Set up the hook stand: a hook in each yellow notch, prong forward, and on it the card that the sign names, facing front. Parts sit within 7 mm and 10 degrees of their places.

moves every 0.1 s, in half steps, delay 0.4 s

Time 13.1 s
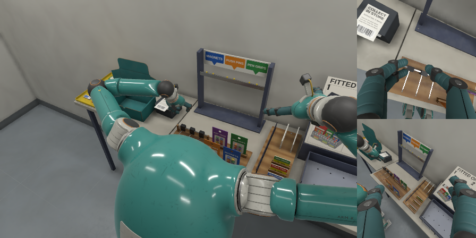C542 R572620391498555584595475518126t500425646i512574647m488574647e618641317 L489706490525587542596485475033t500526646i512475647m488475647e400655475

L500524500
L500508500
hold
hold
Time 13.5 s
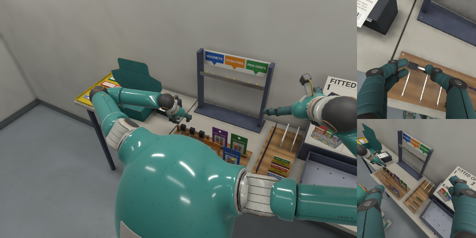C542 R572620391498555584595475518126t500425646i512574647m488574647e618641317 L488722489525587542595485474033t500526646i512475647m488475647e400665474

L498518501
L498534501
L497538499
L498528501
L498516501
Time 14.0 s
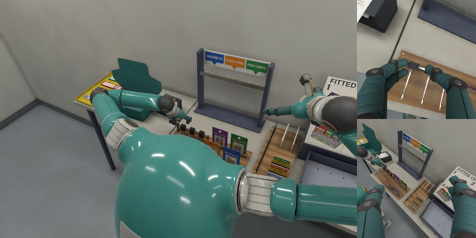C542 R572619391498555584595475518126t500425646i512574647m488574647e618641317 L488723489525587542595485474033t500526646i512475647m488475647e400666474

L500506500
hold
Lt500495500i500505500m500505500
L500500500497500499500t500494500
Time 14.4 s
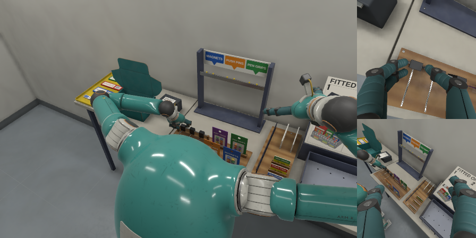C542 R572620391498555584595475518126t500425646i512574647m488574647e618641317 L488730489525587542595485474033t500526646i512475647m488475647e399670473

Lt500494500i500505500m500505500
L500500500500500500500t500494500i500505500m500505500
Lt500495500i500505500m500505500
Lt500497499i500502499m500501499
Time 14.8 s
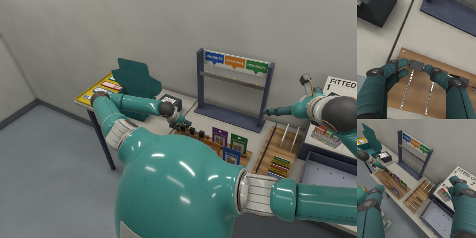C542 R572620391498555584595475518126t500425646i512574647m488574647e618641317 L488730489526587542595484474027t500522646i512478647m488478647e399670473

Lt500494497i500505498m500503498
Lt500490496i500508497m500505498
Lt500489496i500509497m500506498
Li500510497m500505499
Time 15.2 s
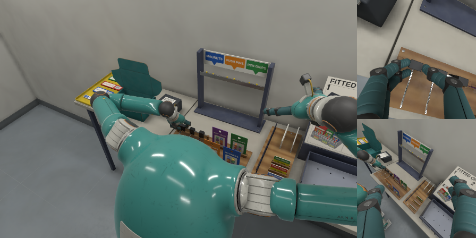C542 R572620391498555584595475518126t500425646i512574647m488574647e618641317 L488730489526587542595484474020t500519646i512480647m488483647e399670473

Lt500490496i500511496m500504499
hold
Li500512496
L500496500
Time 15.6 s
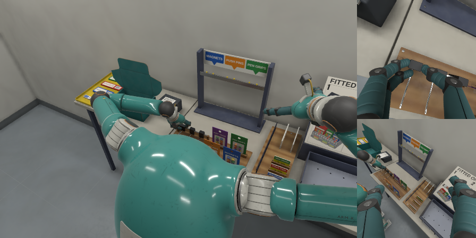C542 R572620391498555584595475518126t500425646i512574647m488574647e618641317 L488730489526587542595484474016t500517645i512480647m488488645e399670473

L500478500
L500456500e500468504
L502442499e502460506
L506434504
L513422519499500503500
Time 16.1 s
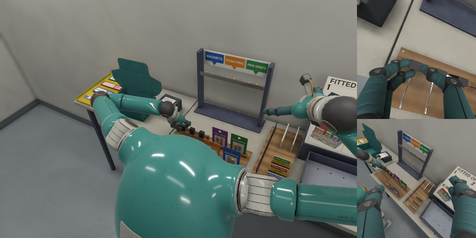C542 R572620391498555584595475518126t500425646i512574647m488574647e618641317 L488729489525587542595484475014t500516645i512480647m488490644e399669473

L523412532
L537408542
L549412546498500501500
L554414548
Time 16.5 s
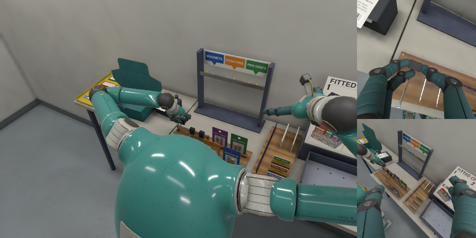C542 R572619391498555584595475518126t500425646i512574647m488574647e618641317 L489714490525587541595485475014t500516645i512480647m488490644e400660475

L554414548498500501500
L554416548
L554416548
L554416548500500500500
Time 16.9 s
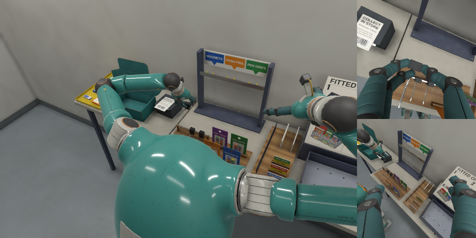C542 R572620391499555584595475518126t500425646i512574647m488574647e618641317 L497698498524588540596485475014t500516645i512480647m488490644e407656478

L555418550
L554434552501500502500
L551452556501500502500
L546478560500500500500
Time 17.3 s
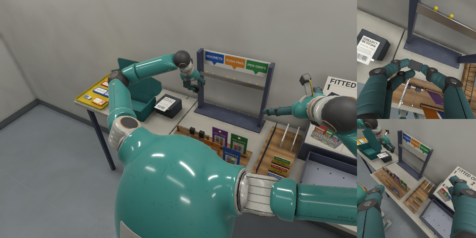C542 R572620391499555584595475518126t500425646i512574647m488574647e618641317 L511677510524589539596485475014t500516645i512480647m488490644e426649484

L540498560
L531510555
L525510544
L516508526
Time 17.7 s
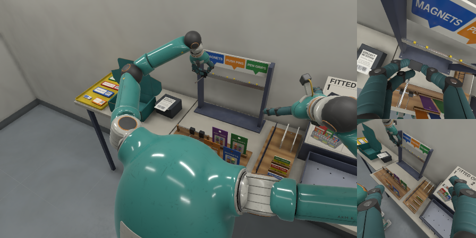C542 R572620391499555584595475518126t500425646i512574647m488574647e618641317 L522666522523589538596486475014t500516645i512480647m488490644e441644485

hold
L500500500
hold
hold
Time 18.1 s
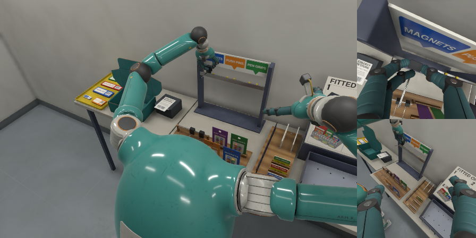C542 R572620391499555584595475518126t500425646i512574647m488574647e618641317 L527669531523589538596486475014t500516645i512480647m488490644e448644485

L500504500498498501500
L502510499498496501500
L504512500498494501500
L503512501498496501500
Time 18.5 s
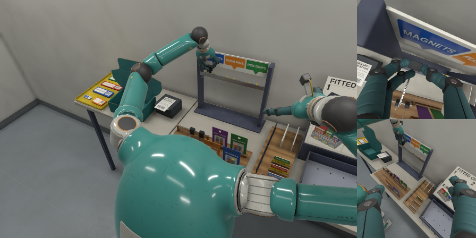C542 R572619391498555584595475518126t500425646i512574647m488574647e618641317 L527669531523589539596486475014t500516645i512480647m488490644e448644485

L500510500498498501500
L500512500
L500512500
L500512500t500492497i500513495
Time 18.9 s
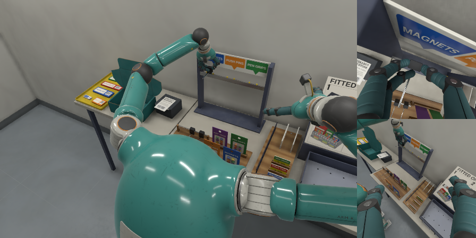C542 R572620391498555584595475518126t500425646i512574647m488574647e618641317 L528671531522590538596486478014t500516645i512480647m488490644e449645485

L498512501
L498512501
L500510500
hold
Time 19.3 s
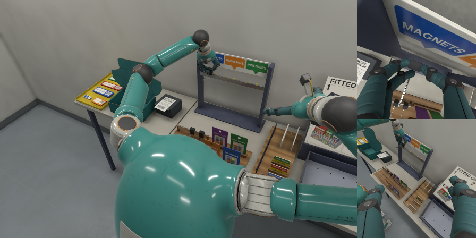C542 R572620391498555584595475518126t500425646i512574647m488574647e618641317 L528673531521590538597486478014t500516645i512480647m488490644e449646485

hold
hold
Lt500495498i500509497
Lt500499500i500502500
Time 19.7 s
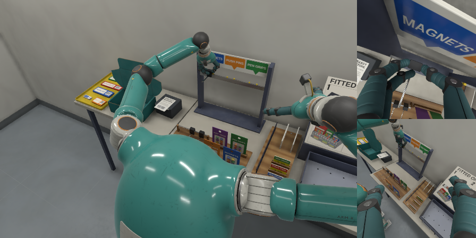C542 R572620391498555584595475518126t500425646i512574647m488574647e618641317 L527675531521590538597486478014t500516645i512480646m488490644e448647485

Lt500501500i500499500m500499500
Lt500502500i500498500m500497500
Lt500503499i500497499m500496500
Lt500505500i500495500m500492501
Lt500505500m500491502
Li500499500m500492502
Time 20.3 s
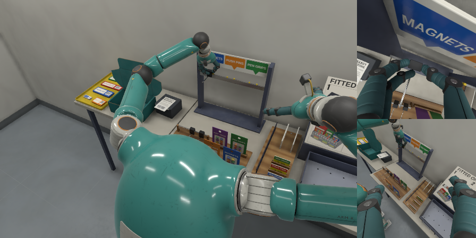C542 R572620391498555584595475518126t500425646i512574647m488574647e618641317 L528675531521590538597486478016t500518645i512479647m488490644e448647485

L499494498m500494501
L497476497t500501500m500496501
L491462486t500502500m500496501
L478468463t500502500
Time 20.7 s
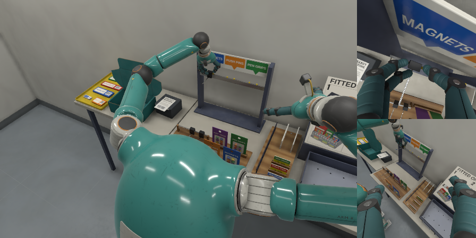C542 R572620391498555584595475518126t500425646i512574647m488574647e618641317 L528675531521590538597486478025t500522645i512475646m488483645e448647485

L466484438502502499500
L453498421504502499500
L448506413m500499500
L447510409501500497500
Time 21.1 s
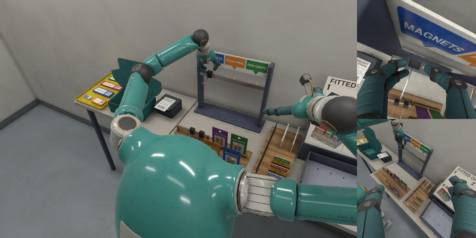C542 R572619391498555584595475518126t500425646i512574647m488574647e618641317 L526670529522590538597486478032t500525645i512475646m488477646e446644485

L449518410501500497500
L453534413502502499500
L456552422502502499500
L466572438502502499500
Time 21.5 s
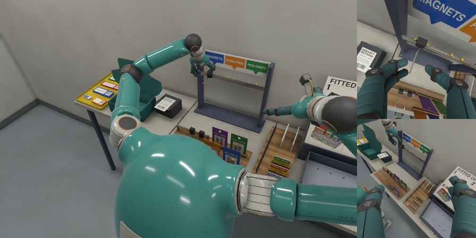C542 R572620391498555584595475518126t500425646i512574647m488574647e618641317 L518669514523589540596486477033t500526645i512475646m488476647e435645485

L474586452
L480596463502502499500
L484598470
L485600471501500497500
